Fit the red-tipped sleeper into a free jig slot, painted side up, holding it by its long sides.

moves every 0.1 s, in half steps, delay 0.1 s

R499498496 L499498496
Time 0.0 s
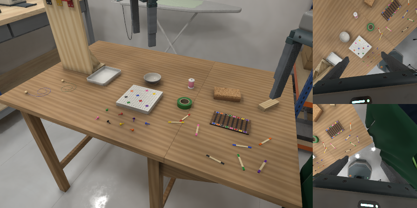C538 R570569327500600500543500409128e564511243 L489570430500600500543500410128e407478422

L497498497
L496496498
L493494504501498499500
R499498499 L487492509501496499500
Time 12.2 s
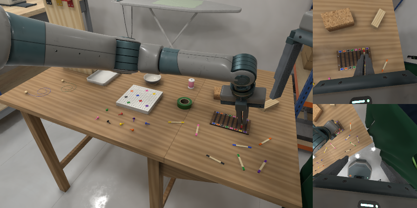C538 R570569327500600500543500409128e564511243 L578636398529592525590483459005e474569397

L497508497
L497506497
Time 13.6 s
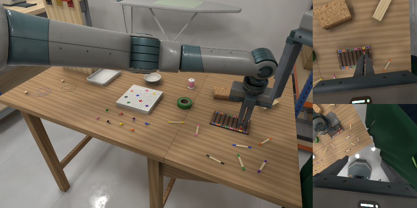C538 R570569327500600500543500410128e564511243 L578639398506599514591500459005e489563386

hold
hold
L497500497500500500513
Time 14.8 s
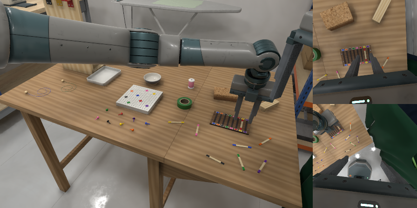C538 R570569327500600500543500409128e564511243 L577629397506599514591500459058e487559391

L467402484499500501519
L468414486
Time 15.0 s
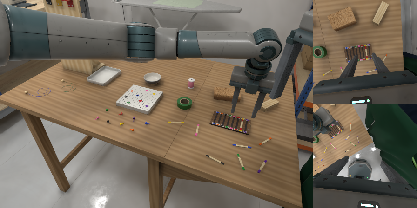C538 R570569327500600500543500409128e564511243 L574621396506599514591500459077e485557394

L474434489
L483460494499500501500
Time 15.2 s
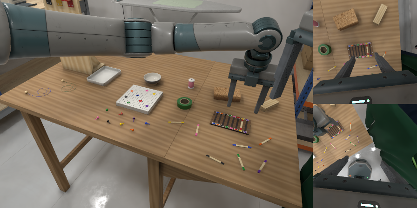C538 R570569327500600500542500409128e564511243 L572615395506599514591500459077e483555397

hold
L494492497499500501500
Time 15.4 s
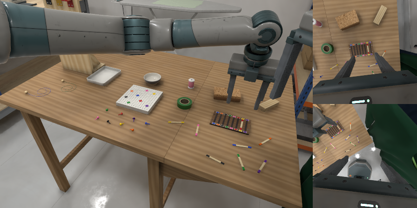C538 R570569327500600500543500409128e564511243 L571613395506599513591500459077e483554397

hold
hold
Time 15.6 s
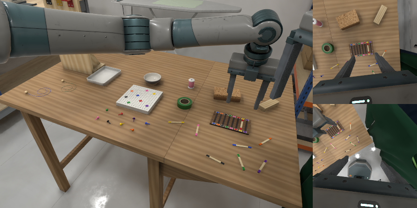C538 R570569327500600500542500409128e564511243 L571613395506599513591500459077e483554397

hold
hold
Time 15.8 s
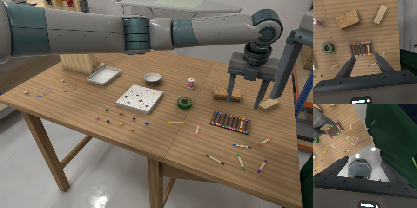C538 R570569327500600500543500409128e564511243 L571613395506599513591500459077e483554397

hold
hold
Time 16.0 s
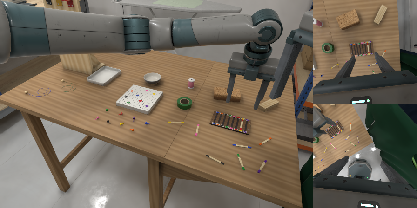C538 R570569327500600500543500409128e564511243 L571613395506599513591500459077e483554397

hold
hold
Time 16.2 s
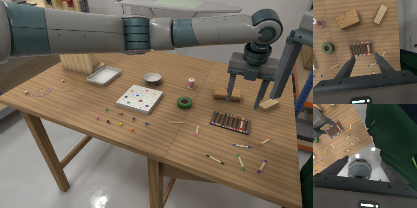C538 R570569327500600500543500409128e564511243 L571613395506599513591500459077e483554397

hold
hold
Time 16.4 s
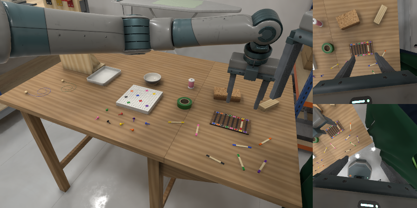C538 R570569327500600500543500409128e564511243 L571613395506599513591500459077e483554397

done
